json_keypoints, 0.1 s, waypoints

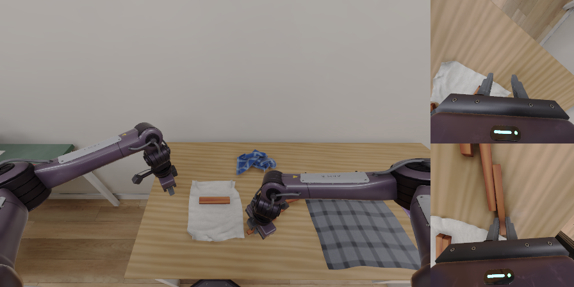R 350 -159 840, 0 0 -100, -90 -43 0, 13. L 481 190 923, 0 0 -100, 86 50 0, 40. Base. Head 0 45. Camera 138 0 1533, 70 0 -71, 0 -100 0
{"right": {"points": [350.4, -159.3, 960.1, 364.8, -151.8, 840.0, 334.8, -166.2, 840.1]}, "left": {"points": [481.6, 190.2, 1043.1, 507.4, 205.2, 923.1, 455.6, 175.0, 923.2]}, "base": [0.0, 0.0, 0.000], "head": [-0.002, 0.786]}

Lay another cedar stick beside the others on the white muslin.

{"right": {"points": [349.7, -149.4, 990.1, 363.2, -142.6, 870.1, 336.4, -155.4, 870.0]}, "left": {"points": [481.5, 190.2, 1043.5, 507.2, 205.3, 923.4, 455.5, 174.9, 923.5]}, "base": [-0.4, 0.1, 0.000], "head": [-0.001, 0.786]}
